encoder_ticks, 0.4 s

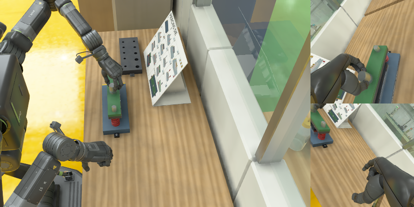R joints 71 79 -46 131 86 -77 27, 371 -272 219, 0 0 -100, 91 42 0, 47, tips 15 4 124, 15 90 125, 6 43 74, -10 40 66, -21 39 60. L joints 127 55 -125 122 89 -41 24, 428 159 158, 0 0 -100, -73 68 1, 24, tips 15 -28 124, 24 -66 125, 6 -67 124, -10 -41 57, -21 -41 53. Torso joints 291. Base. Camera 476 -871 1163, 10 67 -74, 99 -13 1
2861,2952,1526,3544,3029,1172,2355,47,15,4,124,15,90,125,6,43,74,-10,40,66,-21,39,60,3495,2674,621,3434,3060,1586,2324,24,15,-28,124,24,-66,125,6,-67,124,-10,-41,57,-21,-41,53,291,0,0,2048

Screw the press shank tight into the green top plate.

2858,2951,1535,3544,3031,1168,2355,48,15,4,124,15,90,125,6,43,74,-10,40,66,-21,39,60,3250,2691,905,3279,3372,1410,1667,8,17,-54,114,22,-51,120,6,-56,120,-10,-41,57,-21,-41,52,290,0,0,2048
